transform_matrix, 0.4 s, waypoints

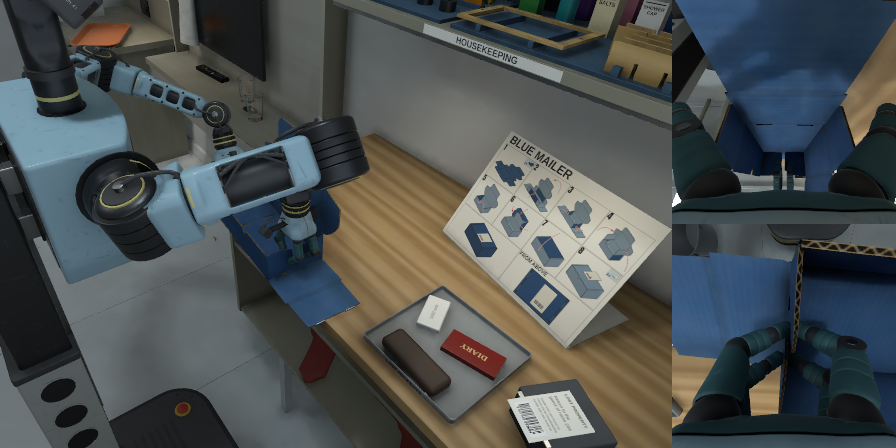R 417 -101 888, 1 -2 -100, -2 100 -2, 0, tips 18 2 127, 19 15 127, -19 7 125, -19 -7 124. L 432 197 885, -3 -47 -88, 100 -7 0, 112, tips 19 94 113, 19 -94 113, -19 -94 113, -19 94 114. Base. Camera -59 -806 1642, 51 61 -61, 79 -61 4
right matrix: -1.000 -0.022 0.013 0.417 -0.022 1.000 -0.021 -0.101 -0.013 -0.021 -1.000 0.888; gripper: 0.000; thumb: 0.018 0.002 0.127; index: 0.019 0.015 0.127; middle: -0.019 0.007 0.125; ring: -0.019 -0.007 0.124
left matrix: 0.057 0.998 -0.035 0.432 0.879 -0.067 -0.472 0.197 -0.473 -0.003 -0.881 0.885; gripper: 0.112; thumb: 0.019 0.094 0.113; index: 0.019 -0.094 0.113; middle: -0.019 -0.094 0.113; ring: -0.019 0.094 0.114
base: 0.000 0.000 0.000

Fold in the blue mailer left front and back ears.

right matrix: -1.000 -0.024 0.015 0.416 -0.024 0.999 -0.025 -0.102 -0.014 -0.025 -1.000 0.883; thumb: 0.019 0.014 0.119; index: 0.019 -0.002 0.119; middle: -0.019 -0.006 0.118; ring: -0.019 0.006 0.117
left matrix: 0.058 0.998 -0.031 0.432 0.880 -0.066 -0.470 0.186 -0.471 0.000 -0.882 0.885; thumb: 0.019 0.094 0.114; ring: -0.019 0.094 0.113
